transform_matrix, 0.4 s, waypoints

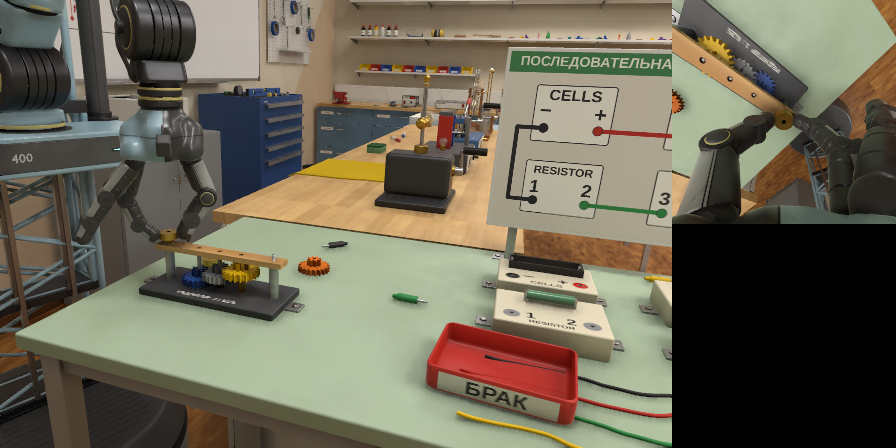R 580 -1 915, -2 0 -100, -55 -84 1, 22, tips 0 -24 176, 30 110 168, 0 21 178, -30 111 168. Camera 1235 -385 1148, -62 73 -29, 76 65 3
matrix: 0.835 -0.550 -0.016 0.580 -0.550 -0.835 0.000 -0.001 -0.013 0.009 -1.000 0.915; gripper: 0.022; thumb: 0.000 -0.024 0.176; index: 0.030 0.110 0.168; middle: 0.000 0.021 0.178; ring: -0.030 0.111 0.168

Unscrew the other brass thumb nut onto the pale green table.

matrix: 0.980 0.197 -0.011 0.580 0.197 -0.980 -0.005 -0.002 -0.012 0.003 -1.000 0.916; gripper: 0.007; thumb: 0.000 -0.014 0.173; index: 0.030 0.101 0.173; middle: 0.000 0.006 0.173; ring: -0.030 0.098 0.176
